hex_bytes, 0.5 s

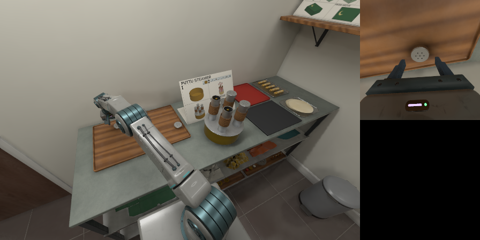R -426 667 665, -7 96 26, -96 0 -28, 79. Base. Head -23 44. Camera 1545, 0 70 71, 100 0 0

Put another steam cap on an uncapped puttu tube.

871807996800800800482800800800800800
